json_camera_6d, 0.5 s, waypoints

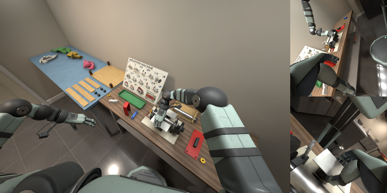R 105 179 647, 7 69 72, -57 62 -54, 50, tips 14 7 104, 18 70 105, 3 70 105, -10 70 102. L -342 172 548, 0 66 75, -97 19 -16, 81, tips 13 9 104, 20 -88 105, 5 -89 105, -8 -34 55. Base. Camera 711, 0 -66 -75
{"right": {"position": [0.105, 0.179, 0.647], "rotation": [0.819, 0.369, -0.439, -0.569, 0.621, -0.540], "gripper": 0.050, "thumb": [0.014, 0.007, 0.104], "index": [0.018, 0.070, 0.105], "middle": [0.003, 0.070, 0.105], "ring": [-0.010, 0.070, 0.102]}, "left": {"position": [-0.342, 0.172, 0.548], "rotation": [0.248, 0.729, -0.638, -0.969, 0.185, -0.165], "gripper": 0.081, "thumb": [0.013, 0.009, 0.104], "index": [0.020, -0.088, 0.105], "middle": [0.005, -0.089, 0.105], "ring": [-0.008, -0.034, 0.055]}, "base": [0.000, 0.000, 0.000]}

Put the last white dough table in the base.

{"right": {"position": [0.105, 0.187, 0.654], "rotation": [0.822, 0.366, -0.436, -0.565, 0.623, -0.542], "gripper": 0.051, "thumb": [0.014, 0.006, 0.104], "index": [0.018, 0.071, 0.105], "middle": [0.003, 0.071, 0.105], "ring": [-0.010, 0.071, 0.102]}, "left": {"position": [-0.342, 0.172, 0.548], "rotation": [0.248, 0.729, -0.638, -0.969, 0.186, -0.164], "gripper": 0.081, "thumb": [0.013, 0.009, 0.104], "index": [0.020, -0.088, 0.104], "middle": [0.005, -0.088, 0.105], "ring": [-0.008, -0.034, 0.055]}, "base": [0.000, 0.000, 0.000]}
